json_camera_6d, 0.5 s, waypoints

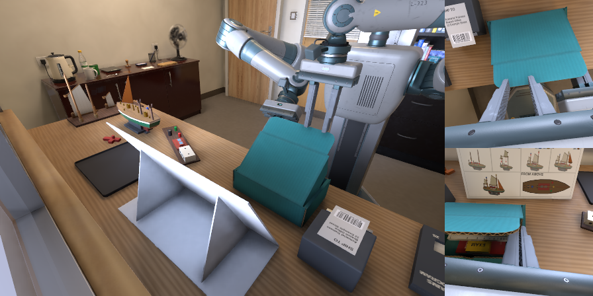R 124 -5 735, -51 85 -15, -68 -30 67, 2. L 259 -64 615, 2 86 52, -72 -35 60, 39. Base. Camera 492, -1 -85 -52
{"right": {"position": [0.124, -0.005, 0.735], "rotation": [-0.527, -0.445, -0.724, -0.677, -0.296, 0.674], "gripper": 0.002}, "left": {"position": [0.259, -0.064, 0.615], "rotation": [-0.691, 0.383, -0.613, -0.722, -0.348, 0.597], "gripper": 0.039}, "base": [0.000, 0.000, 0.000]}

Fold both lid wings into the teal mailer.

{"right": {"position": [0.123, -0.003, 0.735], "rotation": [-0.531, -0.439, -0.725, -0.677, -0.294, 0.675], "gripper": 0.017}, "left": {"position": [0.258, -0.064, 0.615], "rotation": [-0.691, 0.381, -0.615, -0.723, -0.349, 0.596], "gripper": 0.039}, "base": [0.000, 0.000, 0.000]}
